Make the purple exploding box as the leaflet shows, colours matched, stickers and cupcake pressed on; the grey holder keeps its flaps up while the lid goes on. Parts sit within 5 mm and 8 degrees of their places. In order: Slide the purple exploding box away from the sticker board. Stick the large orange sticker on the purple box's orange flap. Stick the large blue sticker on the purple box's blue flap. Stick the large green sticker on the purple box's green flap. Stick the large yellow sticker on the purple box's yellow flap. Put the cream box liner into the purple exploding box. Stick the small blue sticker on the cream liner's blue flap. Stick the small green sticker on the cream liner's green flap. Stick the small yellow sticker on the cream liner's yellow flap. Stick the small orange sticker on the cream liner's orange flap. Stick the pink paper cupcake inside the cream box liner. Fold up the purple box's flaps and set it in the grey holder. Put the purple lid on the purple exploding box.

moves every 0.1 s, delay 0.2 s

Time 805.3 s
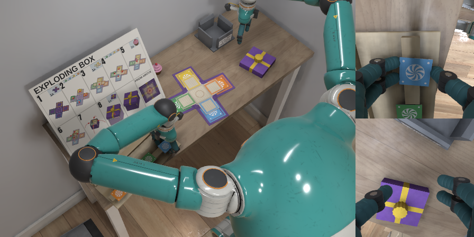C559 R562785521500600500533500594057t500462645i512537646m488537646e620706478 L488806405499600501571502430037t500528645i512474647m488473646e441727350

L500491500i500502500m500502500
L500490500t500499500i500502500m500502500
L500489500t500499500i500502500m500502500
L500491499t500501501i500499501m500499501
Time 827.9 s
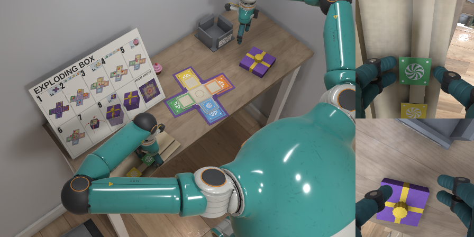C559 R562784521500600500533500594057t500462645i512537646m488537646e620706478 L474806392499600501576501435047t500533646i512469647m488468647e441724329

Lt500495500m500505500
Lt500498500m500502500
Lt500498500i500502500m500501500
L500499500m500501500
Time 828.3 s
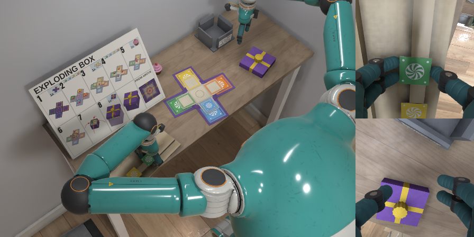C559 R562785521500600500533500594057t500462645i512537646m488537646e620706478 L474805392499600501576502435039t500528646i512473647m488472647e441724329

L500497500
L500494500t500498499
L500491500e502493500
L500489500
L500488500
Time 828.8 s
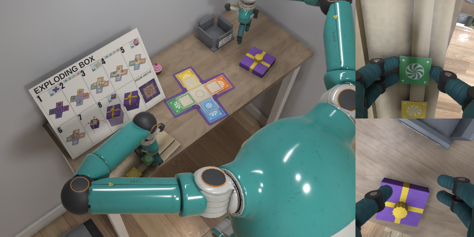C559 R562785521500600500533500594057t500462645i512537646m488537646e620706478 L474804392499600501576502435038t500528646i512473647m488472647e441724329

L500492499i500502499m500502499
hold
hold
Lm500501500
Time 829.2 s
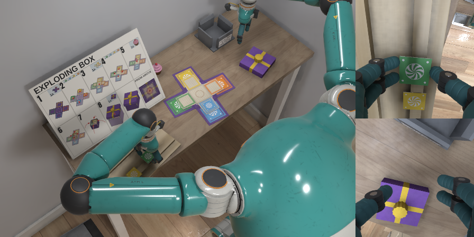C559 R562784521500600500533500594057t500462645i512537646m488537646e620706478 L474800392499600501576502435038t500528645i512473647m488473647e441721328

L502499503500501500500
L509498518500503500500
L517498534500505500500
L522499542500505500500
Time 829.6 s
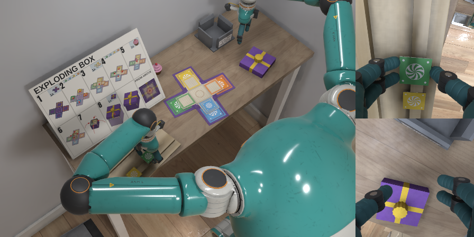C559 R562784521500600500533500594057t500462645i512537646m488537646e620706478 L474799393499600501575502434038t500528645i512473647m488473646e441721328

L523499544500506501500e504507553
L523499544500506501500e509504553
L523499543500506500500
L523500543500506500500
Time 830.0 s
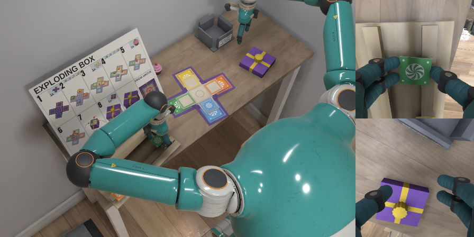C559 R562785521500600500533500594057t500462645i512537646m488537646e620706478 L483799410499600501570502428038t500528645i512473647m488473647e441725349

L523500544501505500500
L523499544501505500500
L523500543500506500500
L523501542501506500500
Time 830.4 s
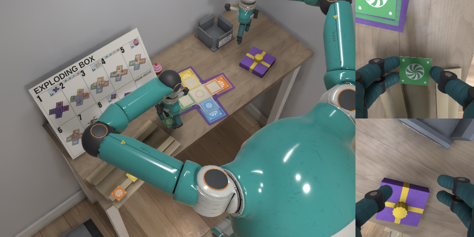C559 R562785521500600500533500594057t500462645i512537646m488537646e620706478 L493799429499600501563501423038t500528645i512473647m488473647e448728371

L521502540501505500500
L516506532501504500500e522503527
L512510523501503500500
L509512517
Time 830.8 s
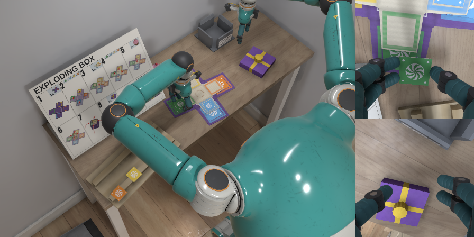C559 R562785521500600500533500594057t500462645i512537646m488537646e620706478 L502799448499600501556501417038t500528645i512473647m488473647e459731388

L507512514500501500500
L504508508
hold
L500500500501500500500
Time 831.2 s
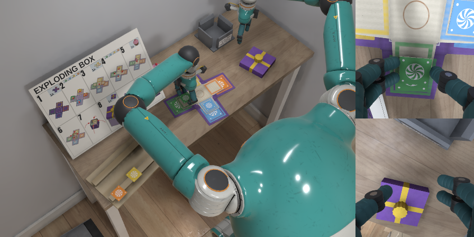C559 R562784521500600500533500594057t500462645i512537646m488537646e620706478 L507804457499600501554501416038t500528645i512473647m488473647e466733396

hold
L500501500
L500504500
L499506500
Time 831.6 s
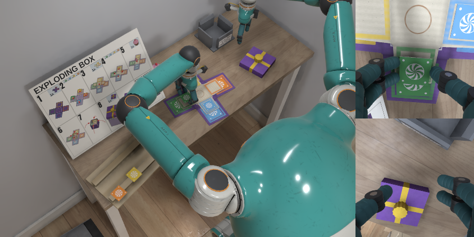C559 R562784521500600500533500594057t500462645i512537646m488537646e620706478 L507805457499600502554502416038t500528645i512473647m488473647e466734396

L499506500
L499506500
hold
L500501500
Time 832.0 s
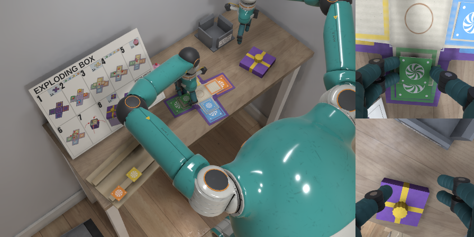C559 R562785521500600500533500594057t500462645i512537646m488537646e620706478 L507807457499600502554502416038t500528645i512473647m488473647e466735396

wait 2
Lt500499500i500501500m500501500
Lt500501500i500501500m500501500
Lt500502500i500498500m500498500
Lt500503500i500497500m500497500
Lt500503500i500496500m500496500
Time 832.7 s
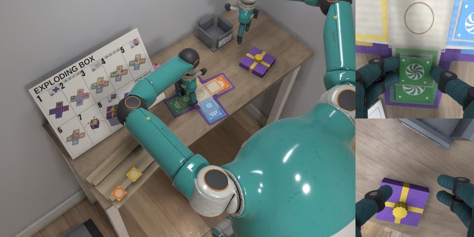C559 R562785521500600500533500594057t500462645i512537646m488537646e620706478 L507808457499600502554502416038t500528645i512473647m488473647e466735396

hold
Li500498500
Lt500501500
L500499500i500499500
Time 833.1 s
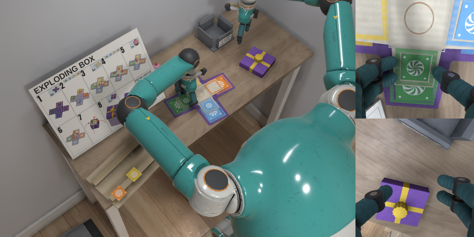C559 R562785521500600500533500594057t500462645i512537646m488537646e620706478 L507808457499600502554502416046t500532645i512469647m488469647e466735396

L500496500
L500496500
L500498500
hold
hold
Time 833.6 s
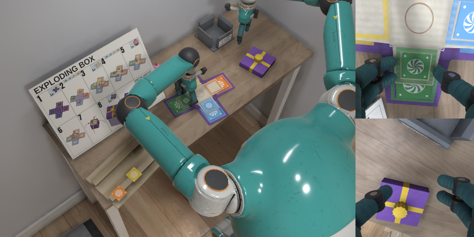C559 R562785521500600500533500594057t500462645i512537646m488537646e620706478 L507807457499600502554502416046t500532645i512469647m488469647e466735396

L508499492496501497500
L515499484492502495500
L512503488
L504507496
L500505499499500500500
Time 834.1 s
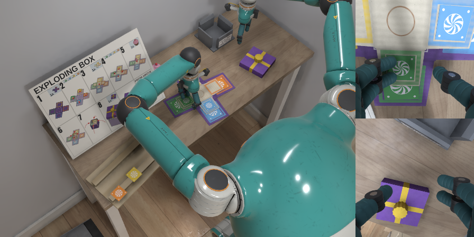C559 R562784521500600500533500594057t500462645i512537646m488537646e620706478 L511807453504600495552494415047t500532645i512469647m488469647e466735396

hold
L500499500
L500496499
L503496494
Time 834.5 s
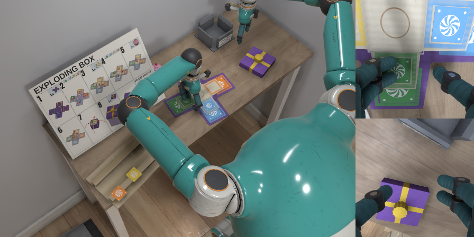C559 R562785521500600500533500594057t500462645i512537646m488537646e620706478 L511808453503600494552493415046t500532645i512469646m488469646e467736396

L505499490
L504503493
L501507498
hold
